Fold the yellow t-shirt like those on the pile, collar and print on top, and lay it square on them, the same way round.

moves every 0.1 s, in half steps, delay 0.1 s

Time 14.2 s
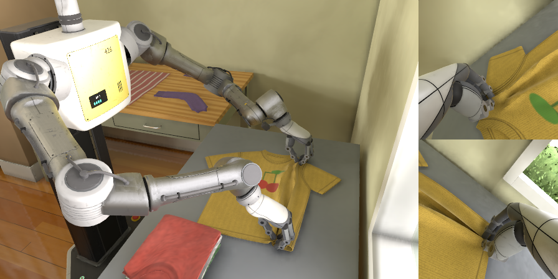C532 R535672399502600499592498461000t518548630i524563634m507564634r489563631e434600370 L571672485501600499408501539000t519450630i525436634m506437633r489437631e504628573

Rt501520491i498484495 Lt501482492i498515495r500502500
Rt502521490i498484494m499493497r500498500 Lt501482491m500506498
Rt502521490m499492497 Lt501481491i498516494r500502500
Rt502521489i498483493 Lt501481491i497516494m499507498
Rt502522489 Lt501481491r500501500
Rt502522489 Lt501480490i497517493m499507497r500501500
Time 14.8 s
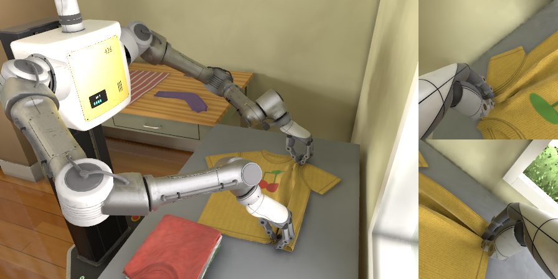C532 R535672399502600499592498461000t518547631i524563635m506563634r489559631e434600370 L571672485501600499408501539000t519449630i525436635m507438634r489440631e504628573

Rt502522489 Lt502480490m500506497r500502500
Rt502522489m500492497 Lt502480489i497518493
Rt502522489 Lt502480490
Rt502522489 Lt502480490
Rt502522489r500499500 Lt502480490m500506498
R498498499t502522489 L498498499t502479490
R498492499t502522489 L498492501t502479490
R499482502t502522489 L499482502t502479489i497519493m500507497r500501500
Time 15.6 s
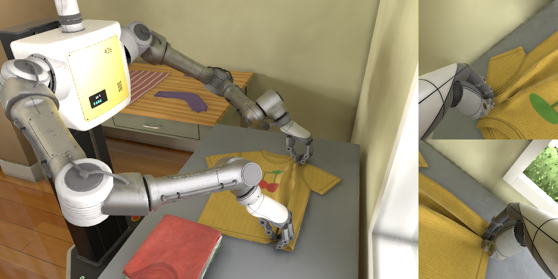C532 R535672399502600499592498461000t518547631i524563635m507563634r489559631e434600370 L571672485501600499408501539000t519449631i525436635m506440634r489442631e504628573

R499470502t502522489 L501470502t502479489
R499460502t502522489 L501460502t502479489
R499456502t502522489 L501454502t502478488i497520492m500507497r500501500
R503452503t502522489 L502450501t502478488
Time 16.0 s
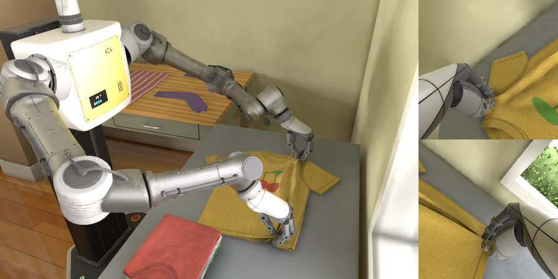C532 R535667399502600499592498461000t518547631i524563635m507562634r489558631e434597369 L571667485501600500408501539000t519449631i525436636m506441634r489443631e505626574

R504450501t502522489 L503450503t502478488
R503452503t502522489 L503452503t502478489m499507497
R503452503t502522489 L505452504t502478489e516472501
R503452503501500498500t502522489 L505450504t502478489
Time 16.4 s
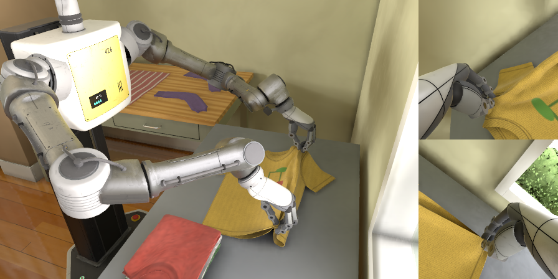C532 R536657399502600499592498461000t518547631i524563635m507562635r489558631e435592368 L572657486501600499408501539000t519448631i526437636m507442634r489444631e508622574

R503452503t502522489 L505450506499500498500t502478489i495520492r500501500
R503452503499500498500t502522489 L503450505499500496500t502478489
R503452503499500498500t502522489 L505452506499500496500t502479488i496521491m500504498
R505450504499500496500t502522489 L505452506499500496500t502479489i497523491r500501500
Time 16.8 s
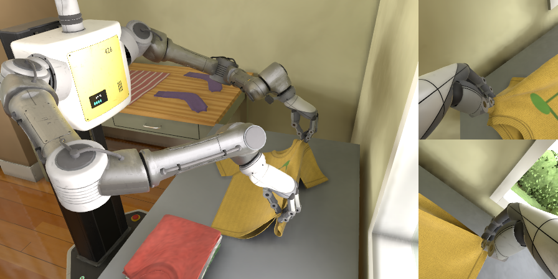C532 R537648400503600499592497461000t518547631i524563635m507562635r489558631e436587367 L574647486503600499408503539000t519446631i525435636m506446633r489444631e510617575

R505452504497500495500t502522489 L505452506497500495500t502479489
R505454504t502522489 L506452506497500495500t502480489
R503458503499500498500t502522489 L505458506t502480489r500501500
R503464503499500496500t502522489 L505464506499500496500t502480489m500503499
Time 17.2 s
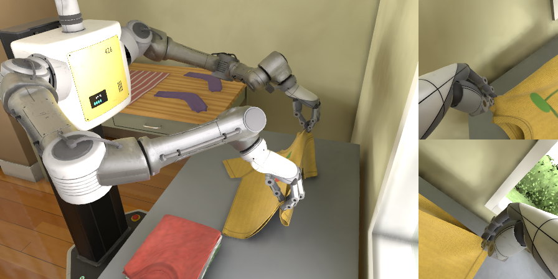C532 R539638400506600497592494461000t518547631i524563635m507562635r489558631e437582367 L575638487506600497408506539000t520444631i528437636m506447632r489445631e512613577

R501474502t502522489e505498504 L503474503t502480489
R499484502t502522489e503504503 L501484502t502480489
R498492501t502522489 L498492501t502480489
Rt502522489 Lt502480489
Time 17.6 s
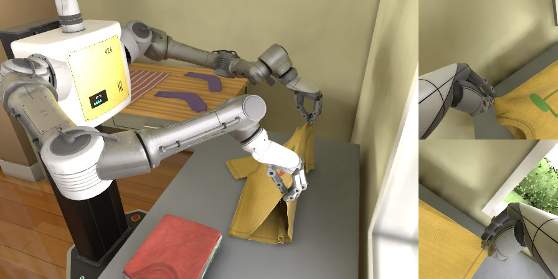C532 R540633401508600497592492461000t518547631i524563635m507563635r489558631e437580367 L577632488508600497408508539000t520444630i529437636m506448632r489446631e513611577

Rt502522489 Lt502480489
Rt502522489 L498498499t502480489
Rt502522489 Lt502480489r499501500
Rt502522489 Lt502480489
Rt502522489 Lt502480489i493521491r500501500
Rt502522489 Lt502480489
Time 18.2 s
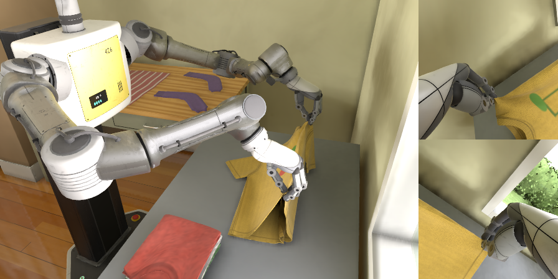C532 R540632401508600497592492461000t518547631i524563635m507563635r489558631e437580367 L577632488508600497408508539000t520444631i528438636m506448632r488447631e513611577

R498496499t502522489 L498494499t502479489
R500490500499500498500t502522489 L500490500499500498500t502480489
R502484501t502522489 L502484501t502480489
R504476501499500496500t502522489 L503476503499500496500t502480488i495524490m500503499
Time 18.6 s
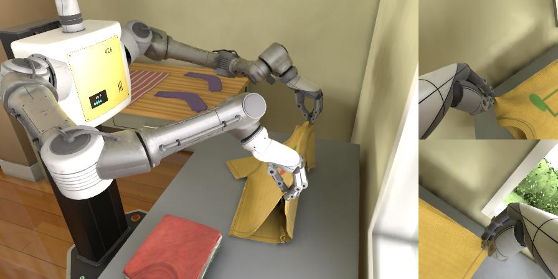C532 R540631401508600496592491461000t518547631i524563635m507563635r489558631e437580367 L577631488509600496408509539000t520444631i527435637m506448632r489447631e513610577

R508466502497500495500t502522489 L508466502497500495500t502480489
R510458503497500495500t502522489 L510458501497500495500t502480489
R512454502497500495500t502522489 L512454502497500495500t501483491i489518493
R515452500498500493500t502522489 L514450502498500493500t500488493i492512494r500501500e512474495
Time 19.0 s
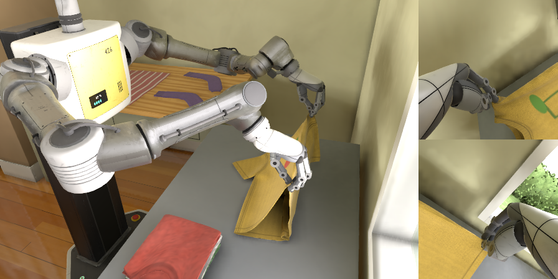C532 R542625401511599495591488461000t518547631i524563635m507563635r489558631e438577367 L579626488511599495409512539000t521436627i530445634m506450632r489447631e514608577

R516450501498500493500t502522489 L516450501498500493500t500489493i493513494e512474495
R516450501498500493500t502522489 L516450501498500493500t500490494i493515493e513474491
R517452499497500495500t502522489 L517450499497500495500t500490494
R518452497497500495500t502522489 L518452497497500495500t500490494
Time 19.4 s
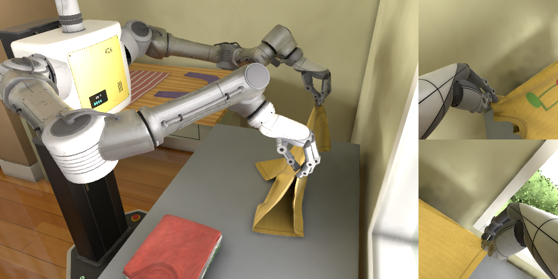C532 R546616401515599494591483461000t518547631i524563635m507563635r489558631e440572368 L583616488515599493409517538000t522434626i529444635m506449632r489448631e516603577

R518452497497500495500t502522489 L518452497497500495500t500490494
R518454495497500495500t502522489 L518452497499500496500t500490494
R518452495499500496500t502522489 L520450498499500496500t500490494
R520454496499500496500t502522489 L520452496499500496500t500490494
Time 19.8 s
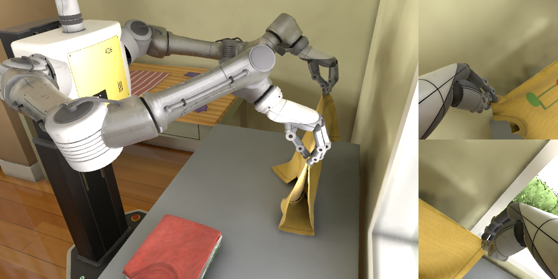C532 R551606400518598492590480462000t518547631i524563635m507563635r489558631e442567370 L587606488518598492410520538000t522434627i529443635m506449632r489448631e518598574

R522454496499500496500t502522489 L521454494497500495500t500490494m499503499
R523456494497500495500t502522489 L523456494497500495500t500490494i493516493
R523454492t502522489 L525456493499500496500t500490494
R524456490499500496500t502522489 L525456493499500496500t500490494
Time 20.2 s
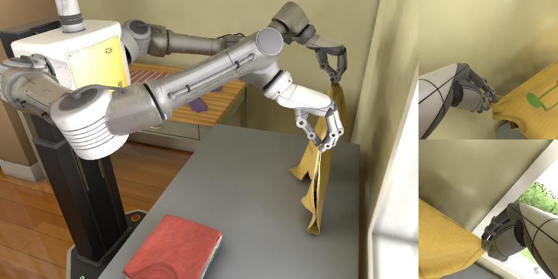C532 R556596399521597491590477462000t518547631i524563635m507563635r489558631e444563373 L593596486521597491410523538000t522434627i529443635m505451631r489448631e520593571

R526456491499500496500t502522489 L526456491499500496500t500490494
R526460491t502522489 L524458490t500490494
R523464492499500498500t502522489 L523462492t500490494
R519470493t502522489 L519468493499500498500t500490494
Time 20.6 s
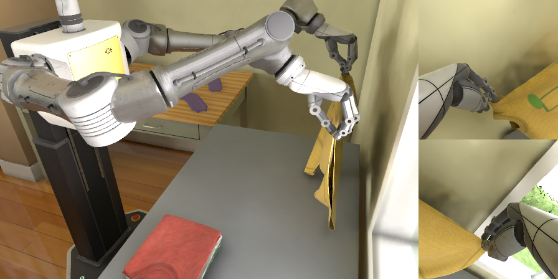C532 R562588397523597490589475462000t518547631i524563635m507563635r489558631e448559376 L599588484523597490411525538000t522434627i529443635m505452631r489448631e523588566

R514476496499500498500t502522489 L514474494t500490494
R507482496t502522489 L507484496t500490494
R503488497t502522489 L502490499501500498500t500490494
Rt502522489 L500494500t500490494
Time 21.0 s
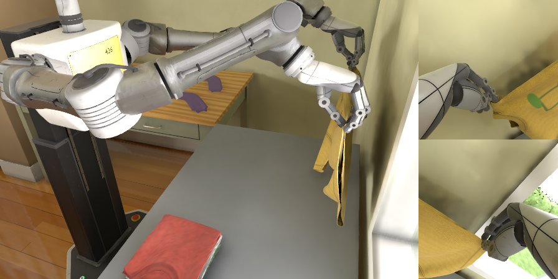C532 R566584396523597490589474462000t518547631i524563635m507563635r489558631e450556379 L602584483523597490411526538000t522434627i529443635m505452631r489448631e524585563

Rt502522489 L498496499t500490494
Rt502522489 Lt500490494
Rt502522489 Lt500490494
R496498499t502522489 Lt500490494
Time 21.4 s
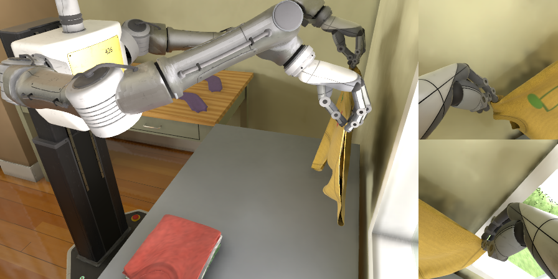C532 R566584396524597490589474462000t518547631i524563635m507563635r489558631e450556379 L602583483524597490411526538000t522434627i529443635m505452631r489448631e524584563

Rt502522489 Lt500490494
Rt502522489 Lt500490494
R494498498t502522489 Lt500490494
Rt502522489 Lt500490494
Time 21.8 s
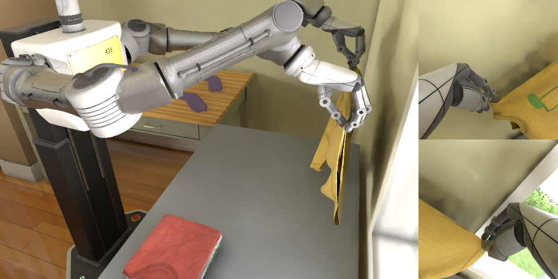C532 R566584396524597490589474462000t518547631i524563635m507563635r489558631e450556379 L602583483524597490411526538000t522434627i529443635m505452631r489448631e524584563

Rt502522489 Lt500490494
Rt502522489 Lt500490494
Rt502522489 Lt500490494
Rt502522489 Lt500490494r500501500
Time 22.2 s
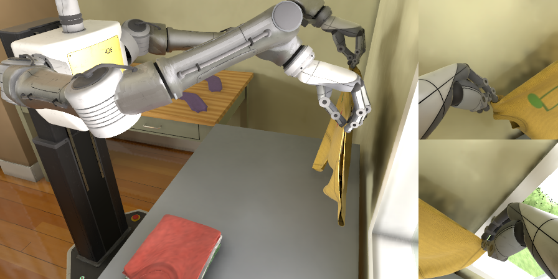C532 R566584396524597490589474462000t518547631i524563635m507563635r489558631e450556379 L602583483524597490411526538000t522434627i529443635m505452631r489448631e524584563

R501496498t502522489 L500496500t500490494
R503496497t502522489 L503496497t500490494
R512494493t502522489 L512494493t500490494
R520492489t502522489 L520490489t500490494
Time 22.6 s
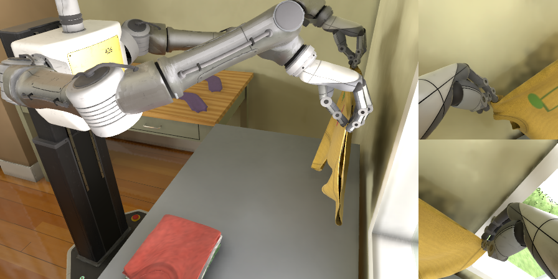C532 R567583395524597490589474462000t518547631i524563635m507563635r489558631e450556380 L603583483524597490411526538000t522434627i529443635m505452631r489449631e524584562

R526492489t502522489 L527488487t500490494
R526490489t502522489 L527490487t500490494
R519492491t502522489 L519492491t500490494
R510492495t502522489 L510492495t500490494
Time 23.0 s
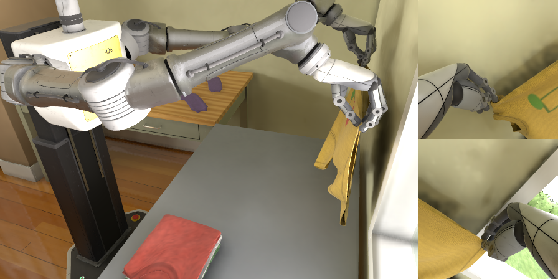C532 R573582393523597490589475462000t518547631i524563635m507563635r489558631e454556384 L609582480523597490411526538000t522434627i529443635m505452631r489449631e525582557

R501496498t502522489 Lt500490494
R494498500t502522489 L494496500t500490494
R487502502t502522489 L486500504t500490494
R479504508t502522489 L481504507t500490494
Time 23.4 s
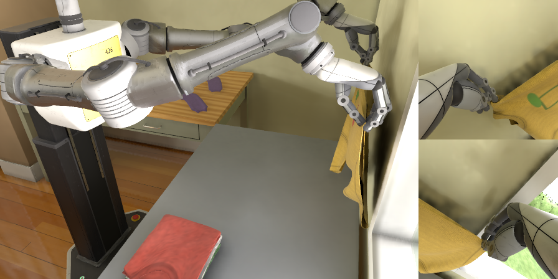C532 R573582393524597490589474462000t518547631i524563635m507563635r489558631e455555385 L610581480524597490411526538000t522434627i529443635m505452631r489449631e525581556

R469508512t502522489e492518485 L471508512t500490494
R460512515t502522489 L461512518t500490494e495514530
R452516519t502522489 L452516521t500490494
R447520522t502522489 L447520522t500490494
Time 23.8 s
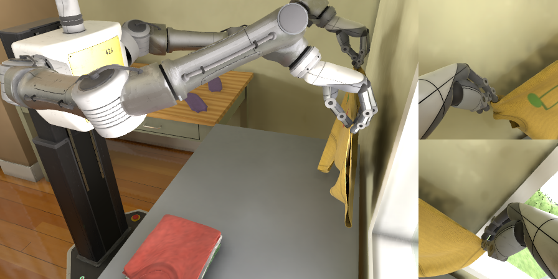C532 R568584395524597489589474462000t518547631i524563635m507563635r489558631e452557381 L605584482524596490411526538000t522434627i529443635m505452631r489449631e524584561

R447524522t502522489 L447524522t500490494
R449528522t502522489 L449528522t500490494
R450532520t502522489 L452532521t500490494
R452534521t502522489 L452534521t500490494
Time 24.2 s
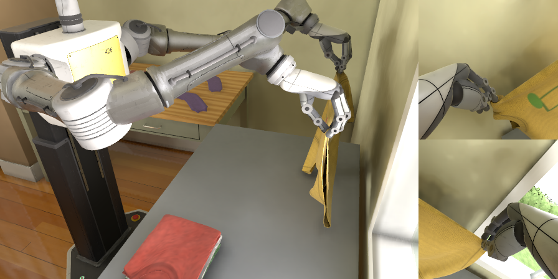C532 R557590401524596489589473462000t518547631i524563635m507563635r489558631e446559374 L594590488525596490411527538000t522434627i529443635m505452631r489449631e522589570

R452536519t502522489 L452534521t500490494
R452538519t502522489 L452536519t500490494
R453538517t502522489 L454540520t500490494
R453540517t502522489 L454540520t500490494
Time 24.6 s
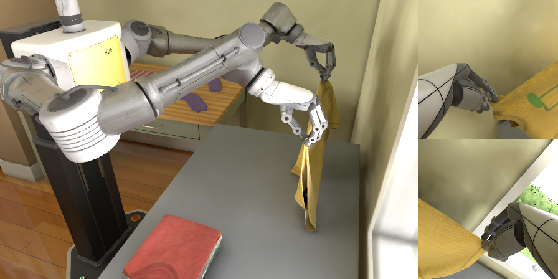C532 R548598405524596489589474462000t518547631i524563635m507563635r489558631e441562370 L585597492525596490411527538000t522434627i529443635m505452631r489449631e518595579

R454540520t502522489e489528488 L455540518t500490494
R455540518t502522489 L455540518t500490494
R457540518t502522489 L457540518t500490493
R457540518t502522489 L457540518t500490493e478518531
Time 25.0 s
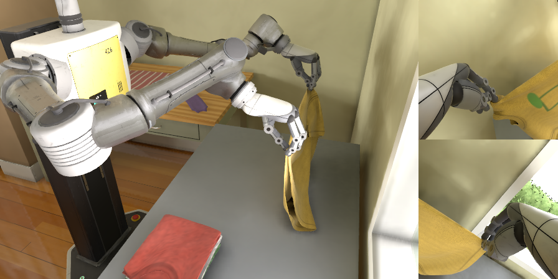C532 R540605408524596489589474462000t518547631i524563635m507563635r489558631e438567367 L577605496524596490411527538000t522434627i529443635m505452631r489449631e513602586

R457542518t502522489 L457540516t500490494e477520528
R457542516t502522489 L457542516t500490494
R457542516t502522489 L459542517t500490494
R459544517t502522489 L459544517t500490494
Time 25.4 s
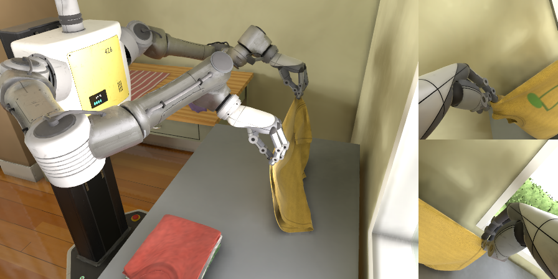C532 R531615413524596489589474462000t518547631i524563635m507563635r489558631e435571364 L568615500524596490411526538000t522434627i529443635m505452631r489449631e508606593

R459544519t502522489 L459542517t500490494
R459544519t502522489 L459544517t500490494
R459544517t502522489 L459544517t500490494
R459544517t502522489 L459544517t500490494
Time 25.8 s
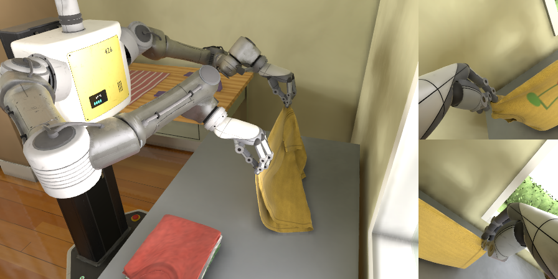C532 R524624416524597489589474462000t518547631i524563635m507563635r489558631e433576363 L561623504524596490411526538000t522434627i529443635m505452631r489449631e501612599

R459544517t502522489 L459544517t500490494
R459544517t502522489 L459544517t500490494
R459544517t502522489 L459544517t500490494
R457544516t502522489 L459544517t500490494
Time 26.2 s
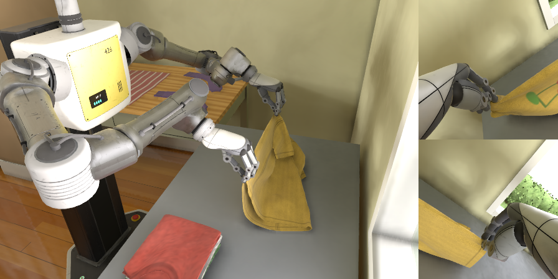C532 R515634420524597490589474462000t518547631i524563635m507563635r489558631e431581363 L552634508524596490411526538000t522434627i529443635m505452631r489449631e494617604

R457544516t502522489 L459544517t500490494e466518523
R459542519t502522489 L457542518t500490494
R457542518t502522489e493540504 L457542518t500490494
R459540519t502522489 L457542518t500490494
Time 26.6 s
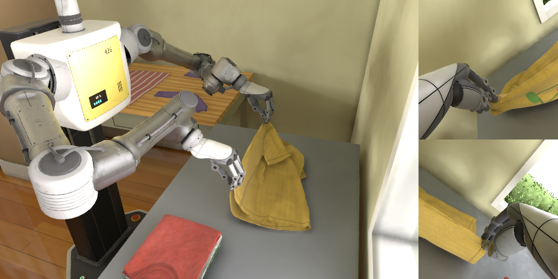C532 R507644424524597490589474462000t518547631i524563635m507563635r489558631e430588363 L544643512524596490411526538000t522434627i529443635m505452631r489449631e486622609

R457542518t502522489 L457542518t500490494
R457542518t502522489 L457542518t500490494
R457542518t502522489 L457542518t500490494
R457542518t502522489 L457540518t500490494
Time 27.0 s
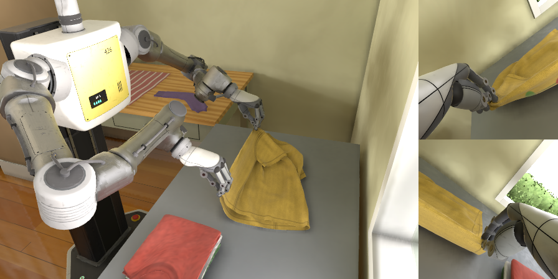C532 R499652428524597490589474462000t518547631i524563635m507563635r489558631e428595364 L535652516524596490411526538000t522434627i529443635m505452631r489449631e477626614

R457540518t502522489e496526505 L457540518t500490494
R456540520t502522489e522486509 L459538519t500490494
R461536519t502522489e553446518 L461536518t500490494
R466532517t502522489e567428527 L464534516t500490494
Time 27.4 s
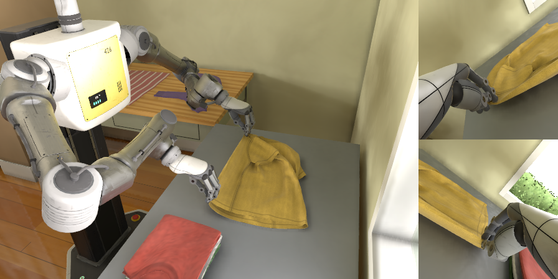C532 R490661433524597490589474462000t518547631i524563635m507563635r489558631e429599366 L527661520524596490411526538000t522434627i529443635m505452631r489449631e467630618

R471524512t502522489e560440531 L471528512t500490494
R477518508t502522489e543460523 L479518508t500490494
R484510504t502522489e526476516 L486510504t500490494
R492504500t502522489e512488508 L491504502t500490494
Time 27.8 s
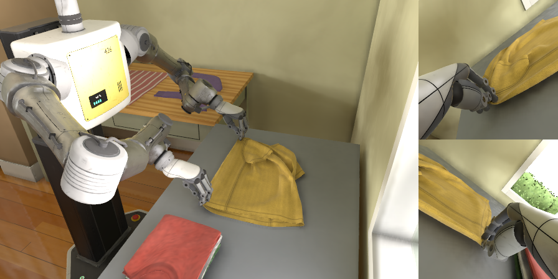C532 R486666435524596490589474462000t518547631i524563635m507563635r489558631e441588371 L522666522524597490411526538000t522434627i529443635m505452631r489449631e459631621

Rt502522489e505494504 Lt500490493
Rt502522489 Lt500490493
Rt502522489 Lt500490494
Rt502522489 Lt500490494
Rt502522489 Lt500490494
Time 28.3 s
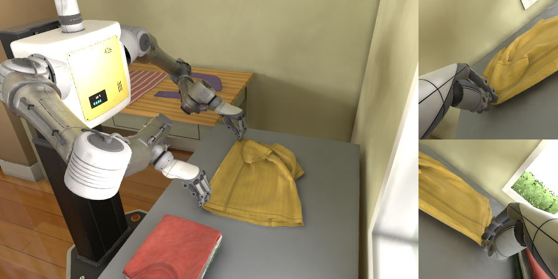C532 R485667435524597489589474462000t518547631i524563635m507563635r489558631e442586372 L522667523524597490411526538000t522434627i529443635m505452631r489449631e458632621

Rt502522489 Lt500490494
Rt502520491i498484494m499493497r500501500 Lt499492495i493514494m500499500r500498500
Rt499506497i500494498m500500499r499507500 Lt497508502i495505497m501491502r500491501
Rt497487502i501508500m500510500r499515500 Lt494528507i497488501m501479505r500481501
Rt496477503i501514501m500514501r500518500 Lt492542508i496483501m501476504r500477501
Rt496475503i501517501m500514501 Lt492546509i496478502r500486499
Rt498485501i500509500m500507500 Lt491551509i496475502m500489500r500491499
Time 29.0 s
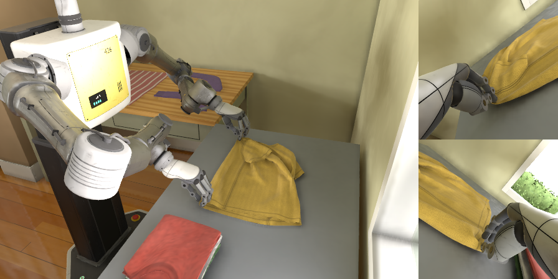C532 R485667435524597489589474462008t517543632i524565635m506568634r488569631e442586372 L522667523524597490411526538000t522435625i528444633m506438634r489436632e458632621

Rt499495500m500502500 Lt493539507m500494500r500496499
Lt499506500i499497500
Rt500501500 Lt501495500
Lt501494500r500499500
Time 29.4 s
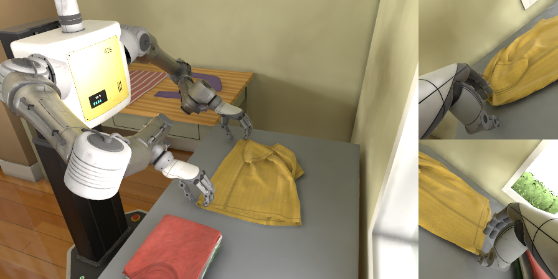C532 R485667435524597489589474462038t514523634i525578635m506578635r489578631e442586372 L522667523524597490411526538045t513483634i524420635m506423635r489423631e458632621

hold
R498496499502500501500 L498494499
R498488499t500498500i500502500m500502500r500503500 L498488499501500502500t500501500i500499500m500498500r500498500
R498476499503498503500 L500478500501502504500
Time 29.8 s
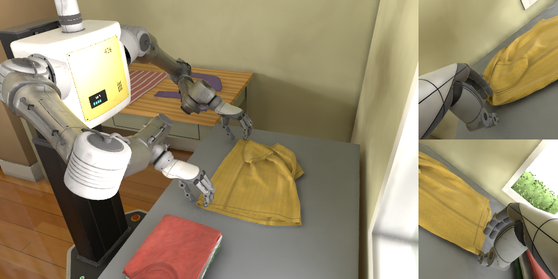C532 R485666435523597490589474462037t514524634i525578635m506578635r489578631e442586372 L522666523524597490411526538038t514477634i524422635m506422635r489422631e458631621

R501464498502496507500t499497500i500503500m500503500r500503500 L501468502503502505500t499503500i500497500m500496500r500496500
R503452497503496509500t499496500i500503500m500504500r500503500 L503458503504504507500t499503500i500497500e543458509
R503454497503496509500 L502458501504506507500e552444514
R501472498 L500472500m500499500r500499500e556426517
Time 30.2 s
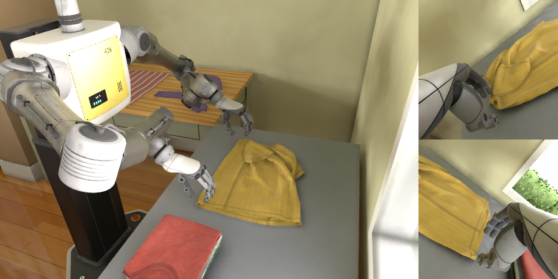C532 R485660435520598492591479463044t514521634i525581635m506581635r489582631e441579370 L522661523520598491411522540044t514479634i525419635m507419635r489418631e464626622

Le556418517
R498498499 Le557414511
Le555416506
Le550422501
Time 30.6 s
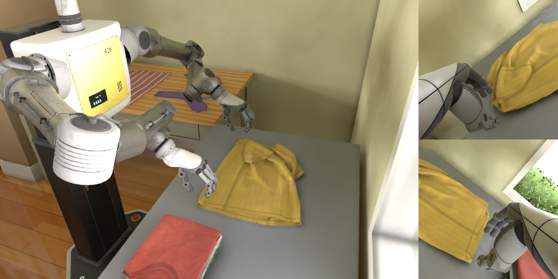C532 R485657435517598493591481464047t513519634i525582635m506583635r489583631e441575369 L522658523518598492411520541046t514480634i525418635m507418635r489417631e475610625

Le545428495
Le542432492
Le539438487
Le536444486
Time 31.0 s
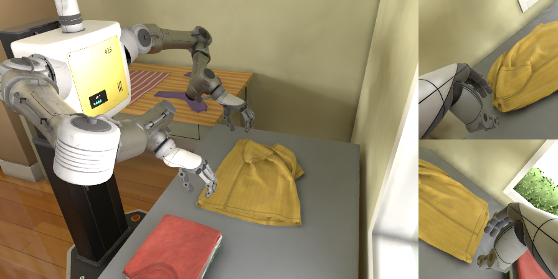C532 R486656435517598493591481464047t513519634i525582635m506583635r489583631e441575369 L522658523518598492411520541046t514480634i525418635m507418635r489417631e484595625

Le534446483
Le532448483
R498496499i500501500 Lt500501500i500499500m500499500r500499500e531452482
R501480498501498502500 L500482500501502504500
